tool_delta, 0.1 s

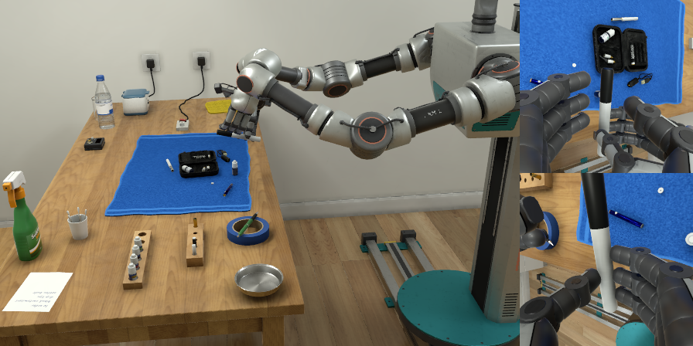R -55 602 1629, -18 83 -54, -22 50 84, 9, tips 0 -14 144, 23 12 147, 0 13 146, -23 14 146. L -102 543 1585, -44 78 44, 2 -49 87, 32, tips 0 26 145, 23 -24 147, 0 -24 147, -23 -23 146. Base. Camera 769, -1 41 91, 100 3 0

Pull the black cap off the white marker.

R500501500500500500491t500523488i500485494m500486494r500488495 L500501501500500500501i500500500m500500500r500500500 B500508489
